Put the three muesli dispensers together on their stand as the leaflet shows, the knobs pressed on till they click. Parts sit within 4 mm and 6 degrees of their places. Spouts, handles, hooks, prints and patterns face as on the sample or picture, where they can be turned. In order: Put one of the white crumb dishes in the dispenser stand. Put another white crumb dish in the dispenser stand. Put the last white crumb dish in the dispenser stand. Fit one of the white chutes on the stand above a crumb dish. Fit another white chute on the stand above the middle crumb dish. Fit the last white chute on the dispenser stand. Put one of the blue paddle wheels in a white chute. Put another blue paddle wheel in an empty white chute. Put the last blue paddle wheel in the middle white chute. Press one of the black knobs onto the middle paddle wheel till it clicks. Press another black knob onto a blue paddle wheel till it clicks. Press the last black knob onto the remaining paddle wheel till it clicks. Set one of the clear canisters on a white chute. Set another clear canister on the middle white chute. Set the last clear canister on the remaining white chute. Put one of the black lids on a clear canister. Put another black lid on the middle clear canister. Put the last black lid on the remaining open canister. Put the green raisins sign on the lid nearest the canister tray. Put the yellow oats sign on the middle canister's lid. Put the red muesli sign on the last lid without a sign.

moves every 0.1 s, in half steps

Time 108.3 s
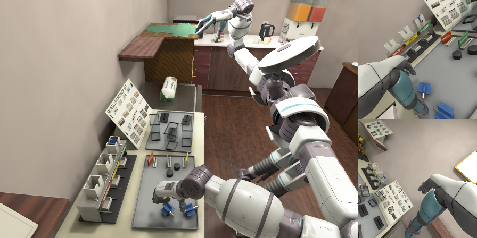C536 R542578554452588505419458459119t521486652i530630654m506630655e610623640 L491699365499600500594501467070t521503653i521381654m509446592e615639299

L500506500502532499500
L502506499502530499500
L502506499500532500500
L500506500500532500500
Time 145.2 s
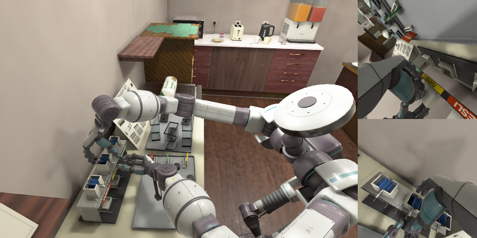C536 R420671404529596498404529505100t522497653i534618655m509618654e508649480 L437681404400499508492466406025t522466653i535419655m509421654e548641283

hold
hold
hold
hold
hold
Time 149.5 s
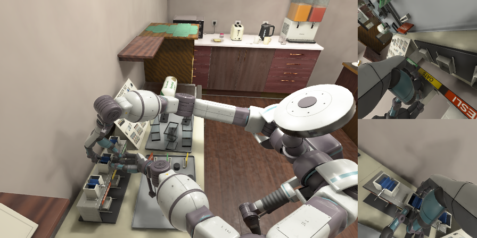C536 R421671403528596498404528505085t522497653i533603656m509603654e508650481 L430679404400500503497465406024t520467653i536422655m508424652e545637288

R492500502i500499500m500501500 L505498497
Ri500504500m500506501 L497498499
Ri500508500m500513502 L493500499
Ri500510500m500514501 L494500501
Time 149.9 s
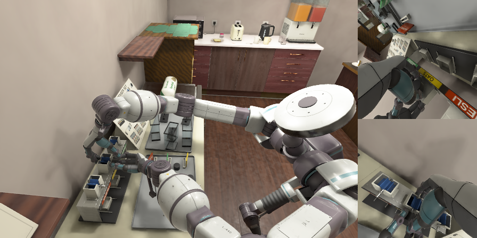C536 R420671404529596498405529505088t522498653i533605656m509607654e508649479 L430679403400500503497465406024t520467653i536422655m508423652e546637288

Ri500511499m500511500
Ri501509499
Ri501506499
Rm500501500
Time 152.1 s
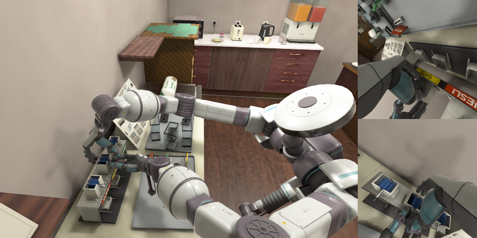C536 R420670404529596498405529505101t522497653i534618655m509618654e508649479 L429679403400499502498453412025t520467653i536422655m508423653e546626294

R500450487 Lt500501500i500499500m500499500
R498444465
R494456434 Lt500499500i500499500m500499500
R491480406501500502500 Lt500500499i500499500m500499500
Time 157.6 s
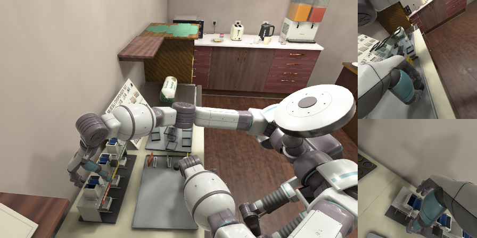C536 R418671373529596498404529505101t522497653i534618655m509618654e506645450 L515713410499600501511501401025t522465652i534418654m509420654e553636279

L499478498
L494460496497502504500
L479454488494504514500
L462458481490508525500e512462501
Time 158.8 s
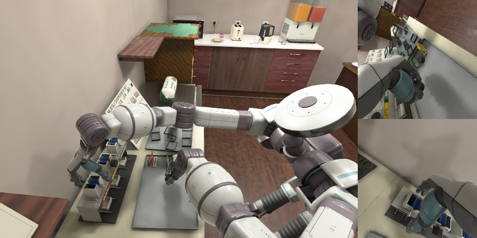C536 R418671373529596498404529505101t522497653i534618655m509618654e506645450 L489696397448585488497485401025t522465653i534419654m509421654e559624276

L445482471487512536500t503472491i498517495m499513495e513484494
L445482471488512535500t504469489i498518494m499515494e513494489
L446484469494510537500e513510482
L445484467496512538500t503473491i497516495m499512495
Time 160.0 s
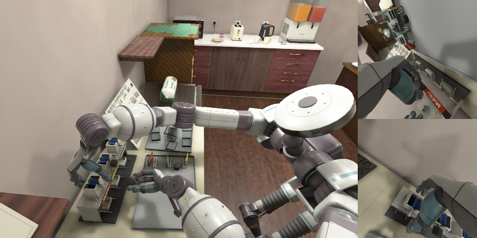C536 R418671373529596498404529505101t522497653i534618655m509618654e506645450 L452683377402522500493468405025t522465653i533419655m508421654e567641263

L435484468498512537500
L431488474498510532500
L436492485499506521500
L449496497499502512500
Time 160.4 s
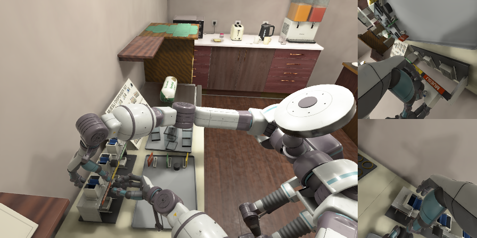C536 R418671373529596498404529505101t522497653i534618655m509618654e506645450 L439679372400501507493465406025t522465653i533419655m508421654e566651262

L471498501t503471490i498518494m500514494
Lt502476493i498515496m500511496
L500498500t502478493i498514496m500510496
hold
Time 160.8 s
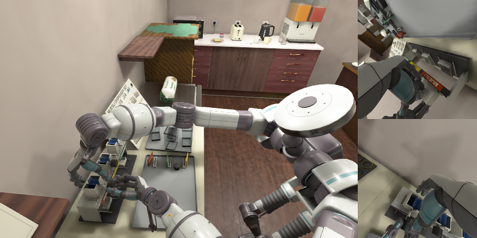C536 R418671373529596498404529505101t522497653i534618655m509618654e506645450 L435679372400499507494465407026t522466653i534419655m509421654e564653263

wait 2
Lt503474492i498516495m499512495
Lt503472491m499513495
Li498517495
hold
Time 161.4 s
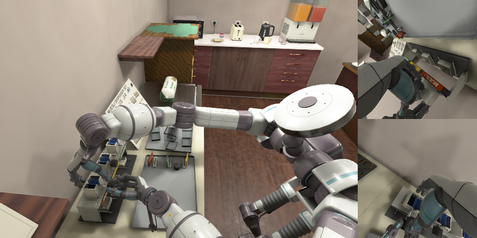C536 R418671373529596498404529505101t522497653i534618655m509618654e506645450 L435679372400499507494465407025t522465653i534419655m508421654e564653263

L500500500500502500500
R506500499 L495498498499504498500i497516495
R513500498500498500500 L487496496499506494500
R515500499 L483496497
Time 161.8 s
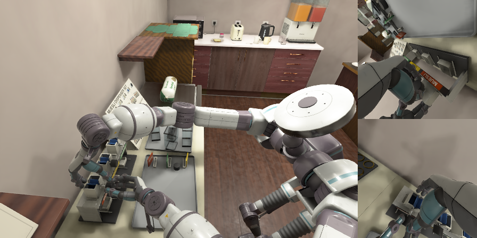C536 R419671372529596499404529504101t522497653i534618655m509618654e506646451 L433679371400501510490465407025t522466653i533419655m508421654e564648264

R513500503 L484498499
R507500501 L485502501
R504500498499500498500 L484500499t503473491m500512495
L489500501
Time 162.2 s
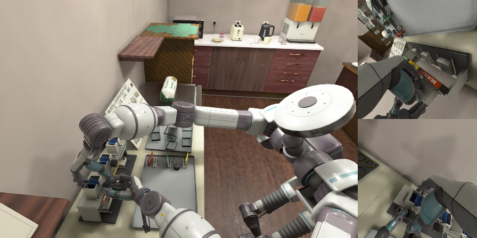C536 R421671373529596498404529504101t522497653i534618655m509618654e506646453 L430679372401502510490465407025t522466653i533419655m509421654e562645266

hold
hold
hold
hold
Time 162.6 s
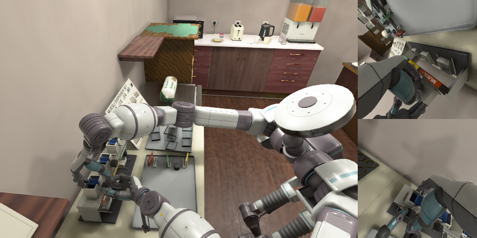C536 R421671373529596498404529504101t522497653i534618655m509618654e506646453 L430679372401502510490465407025t522466653i533419655m509421654e562645266

hold
R499500498
hold
hold
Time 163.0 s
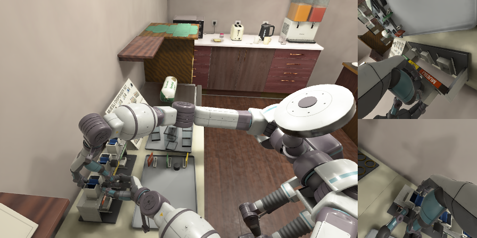C536 R421671372529596498404529504101t522497653i534618655m509618654e506646453 L430679372401502510490465407025t522466653i533419655m509421654e562645266

hold
R503500501 L491500500t503471491i498517495m499513495
R504500500 L482500500
R506500499 L479500502
R509500500 L479500504
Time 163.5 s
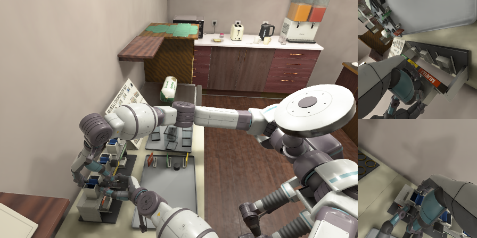C536 R421671372529596498404529504102t522497653i534620655m509620654e506646453 L428679372401502510490465407025t521466653i534419655m508421654e560644268

R513502498i500498500 L478502500t504467488i497519494m500515494
R511502499i500495501 L471502501t505463486i497521493m500517493
R508504498i500492501m500492501 L471504501t505458483i497522492m499519491
R508504498i499489502m500489501 L473506500
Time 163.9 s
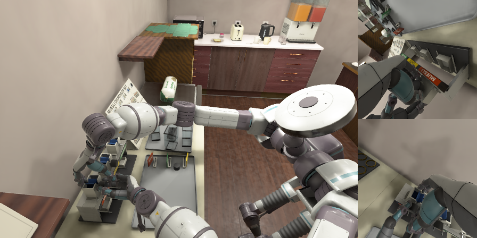C536 R423671372528596498404528505110t522497653i534627653m509627654e506647455 L426678372401502510490465407024t521466653i534420654m509422653e560643269

Ri499486502m499486501
Ri499484503m499485501 L475506499
Ri499482503m499483501
Ri499481503m499482501
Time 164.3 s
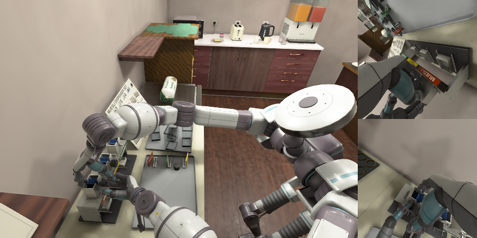C536 R423671373528596498404528505108t522498653i534626653m509626654e506647455 L426678372401502510490465407024t520466653i534421654m508422653e559643269

Ri499480503m499480501
Ri499479503m499480501 L470504499
Ri499478503m499479501 L467504501
Ri499477502m499478500 L467504501
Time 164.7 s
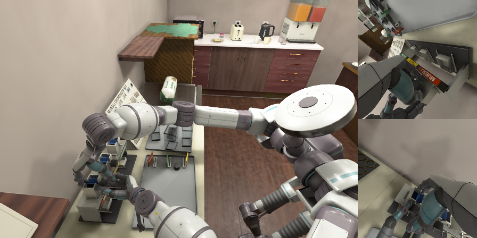C536 R422671373527596498404527505106t522498653i534623654m509624654e506647455 L425678373401502510490465407024t520466653i535422653m507423652e559643269

Ri499476502m499477500
Ri499476502
Ri499476502m499477499
Ri498476502
Ri498475502m499477499
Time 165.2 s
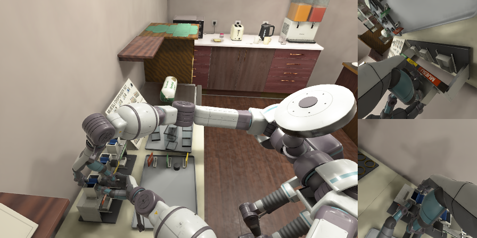C536 R422671373527596498404527505104t522497653i534621654m509621654e506647455 L426678373401502510490465407024t519466653i535422653m507423652e559643270

R511502495m500476499
R504502496i499474502m500476499 L480502496
R498502496 L491502496
R494502496i499477501m500479498 L498502496504500500500
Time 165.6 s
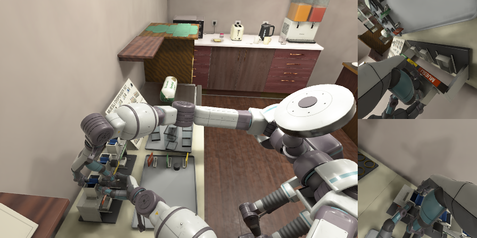C536 R421671373528596498404528505096t522497653i534614655m509614655e506646454 L426679372401502510490465407024t520466653i535421654m507423652e560644269

R494500496 L505500497509500500500
R495500498i499487500m499489498 L505500497513500498500
R494500501i499494500m499496499 L504498498514500497500
R496500502i499499500m500501500 L496500500514500497500
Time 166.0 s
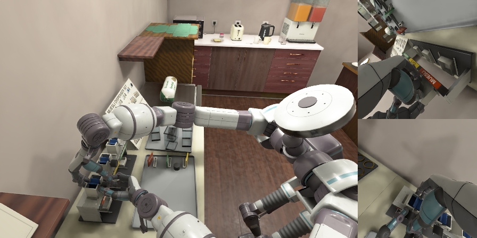C536 R419671373529596498404529504084t522497653i533602656m509602653e506646451 L428679372401501510490471405024t520466653i535421654m507422652e561651266

Ri499503500m500506501 L491502500513500498500
Ri500506500m500508501
Ri500506500m500509501 L496500500
Ri500507500m500510501 Lt506461484i496519493m500517493
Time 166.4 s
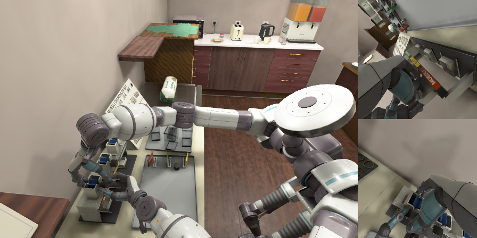C536 R419671373529596498404529504091t522498654i533608656m509609654e506645451 L427679372401502510490478403024t520466653i535421654m507422653e561655266

Ri501508499m500508500 L500500500t505467488i497516495m501514495
Ri501507499m500505500 Lt504471490i497514496m501512496
Ri501505499
Li497515495
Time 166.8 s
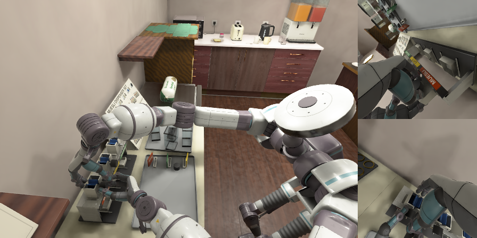C536 R419671373529596498404529504099t522497653i534617655m509617655e506645451 L427679372401502510490478403025t521466653i535420655m509422653e561655266

Rm500501500
R500496500 Lt502478493i498512496m500510496
R499480498 Lt500492498i499504499m500504499
R499460503 Lt500501500i500499500m500499500
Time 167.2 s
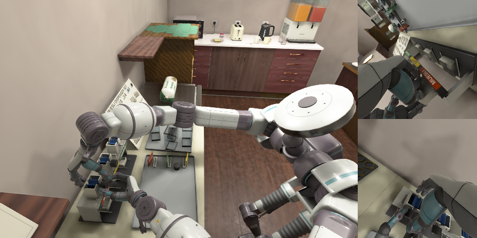C536 R418669373529596498404529504100t522497653i534618655m509618655e506644450 L427679372401502510490478403026t521467653i535420655m509422653e561655266

R502446521
R505446545 Li500499500m500499500
R505464576 Lt500500499i500499500m500499500
R506488597 Lt500502500i499497500m500497500
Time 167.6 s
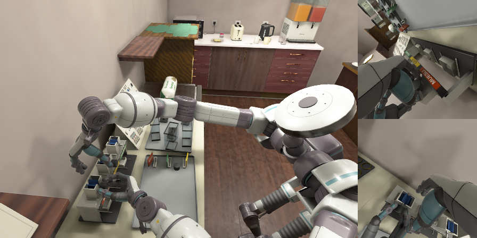C536 R419660384529596498404529504100t522497653i534618655m509618655e507640456 L427679372401502510490478403030t521468652i535417655m509419654e561655266

R506502611 Lt500506500i499493500m500492500
R506502611 L503500501t500510501i499490500m500488501
R507500608 L523500497t500510501i499490500m500488501
R508500606500500500500 L546500497502500499500i499493500
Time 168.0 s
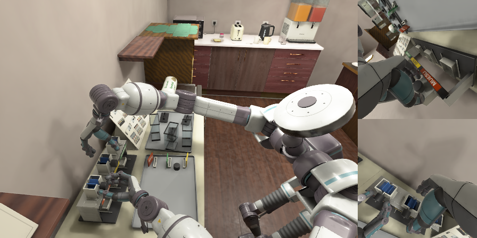C536 R420660406529596498404529504100t522497653i534618655m509618655e508643477 L430679372401502510490478403051t521478653i534407655m509407654e562655265

R511498606e515518584 L567502504500498491500t500503500
R509498607 L577504520498498483500m500498500
R508504606 L573506537497498472500
R506512597 L561510550497498463500
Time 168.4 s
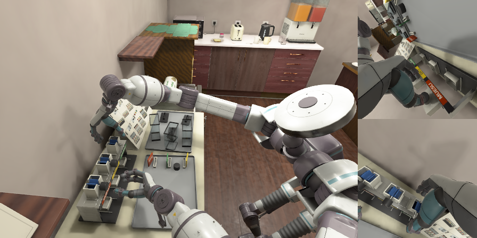C536 R422660425528596498404528504100t522497653i534618655m509618655e512646494 L443680375401512509488478403055t521479653i533404655m509404654e566650261

R502532562 L555510555497496459500
R499548525 L554510554498496456500
R500552500 L553510552498496456500
R500542496 L552508550499494458500e491376572
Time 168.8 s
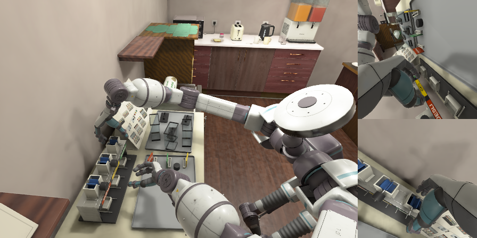C536 R422669433529596498404529504100t522497653i534618655m509618655e515651502 L456684388410543506485482403055t521479653i533404655m509404654e564624271

R500522500 L554510554499494458500e488420557
L555510555499496458500e480468541
R500500500 L553510556499498458500e471512526
L553512556499498458500e464530522
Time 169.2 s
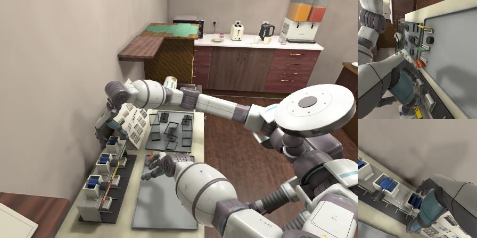C536 R423671434529596498404529504100t522497653i534618655m509618655e515653503 L467687399426567503483486402055t521479653i533404655m509404654e560615280

L552512554499496458500
L553510556499496458500
L553510556500496460500
L550512555500496460500e465512542
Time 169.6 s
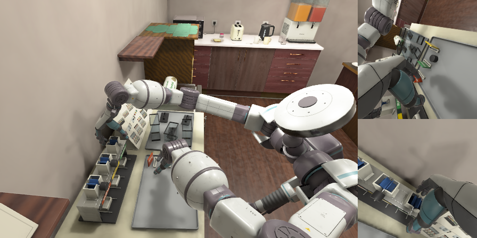C536 R422671434529596498404529504100t522497653i534618655m509618655e515653503 L479690411448586501482491402055t521479653i533404655m509404654e553618287

L548514554500496460500e465510547
L547516553500496460500e465514547
L546522551500496460500e465522542
L545526549500496460500e464530540
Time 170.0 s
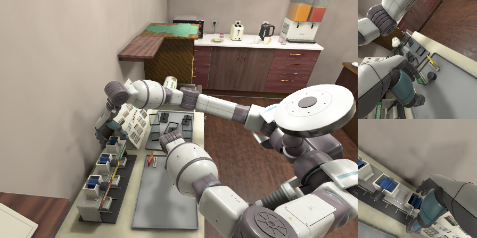C536 R422671434529596498404529504100t522497653i534618655m509618655e515653503 L489694420471596500483495402055t521480653i533404655m509404654e546621296

L541532546500496460500e464536540
L538542539501496462500e466546535
L525546528502498472500e474542524
L513544513501500484500
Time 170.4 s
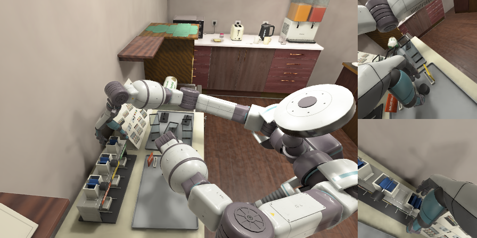C536 R422671434529596498404529504100t522497653i534618655m509618655e515653503 L498703429498600500485500401055t521479653i533404655m509404654e539629303

L505528506
L503512501
hold
hold
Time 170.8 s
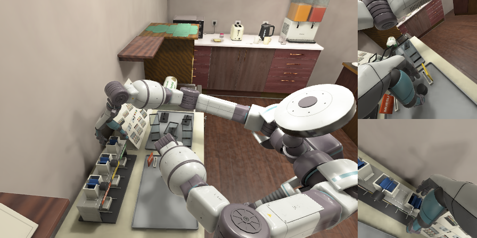C536 R422671434529596498404529504100t522497653i534618655m509618655e515653503 L498705429499600500484500401055t521480653i533404655m509404654e538632304

hold
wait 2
L499514498502498499500t500496500i500504500m500503500
L498528496t500492500i500507500m500507500
L498536496t500489500i500510500m500510500
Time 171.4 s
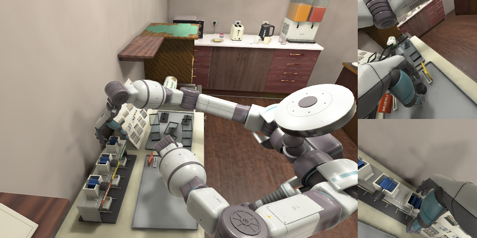C536 R422671434529596498404529504100t522497653i534618655m509618655e515653503 L498707429500600501485501401052t521478653i533406655m509405654e538634304

L500532500t500489500i500511500m500511500e497512499
L501522502t500490500i500511500m500511500e497504504
Lt500497500i500506500m500505500
Lt500503500i500500499m500505500
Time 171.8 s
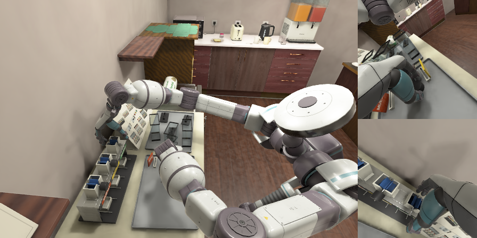C536 R422671434529596498404529504100t522497653i534618655m509618655e515652503 L498713429500600501485501401029t521468654i534418655m509418655e537635304

Lt502484495i499509497m500506497
Lt504467489i498516495m499513494
Lt504460485i498519494m499515493
Lt503469490i498516496m500512495
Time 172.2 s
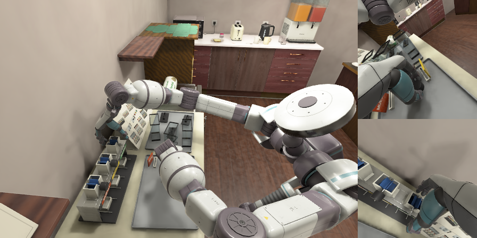C536 R422671434529596498404529504100t522497653i534618655m509618655e515653503 L498713429500600501485501401025t522465652i534419654m508420654e537635304

Li498517495m500513495
L500496500t503471490
L500476500
L500454500500500504500t503472490i497515495m499512495
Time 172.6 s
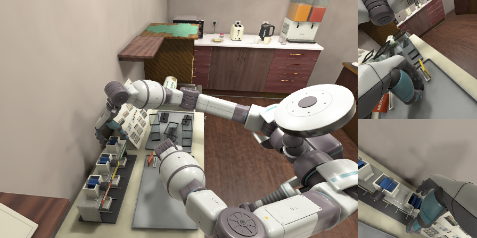C536 R422671434529596498404529504100t522497653i534618655m509618655e515653503 L498711429500600501485501401025t521465653i535419655m509420654e538635304

L500440500497502517500e517446498
L500438500494506528500t503473491e523426502
L495444503494506537500t503471490i497517495e525424505
L486458503495506538500t503472491i498516495e526428507
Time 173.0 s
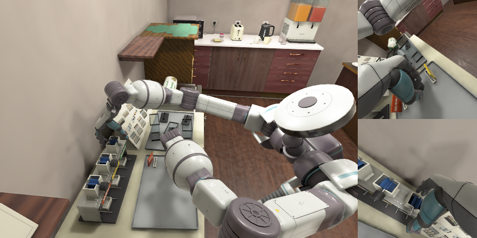C536 R422671433529596498404529504100t522497653i534618655m509618655e515653503 L497700429486599499483496402025t521465652i534419655m508420654e542622304

L473470505495506538500t503471491e524432512
L464476505495506538500
L460482505496506540500t504468488i497518494m500514494
L455486505496506540500t504464486i497520493m500516493e511468513
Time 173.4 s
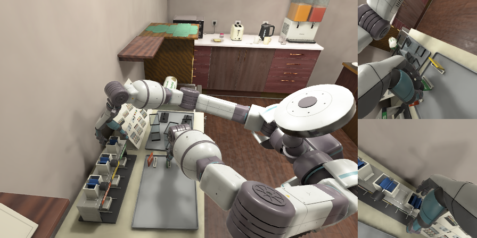C536 R422671434529596498404529504100t522497653i534618655m509618655e515653503 L489693430456590496481486403025t521465653i534419655m508420654e546610307

L453486505496506540500t505461484i496522492m499517492e500496504
L453488504496506540500i497522493e492518497
L450488503497506542500t505462485e495512498
L450486503498506541500t504463485i497521493m500516493e499500503
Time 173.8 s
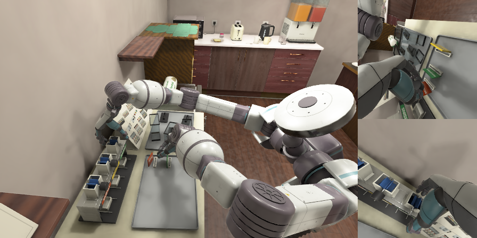C536 R422671434529596498404529504100t522497653i534618655m509618655e515653503 L478690431432573495482478404024t522464652i535419655m508420654e546610307

L453486504498508541500t504464486
L453488504498508541500t504466487i496520493m500515494
L450488503500506540500t504467488i497519494m500514494
L449490501500506540500t504468489
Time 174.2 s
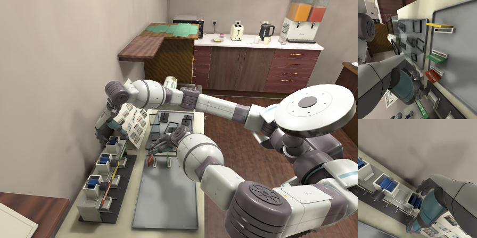C536 R423671434529596498404529504100t522497653i534618655m509618655e515653503 L467686432414551499485472405025t521465653i534419655m508420654e544614307

L449490501501506542500
L449488501501506542500
L447488502501506542500t503469489i497518494m499513495
L447488502499508543500t503470489
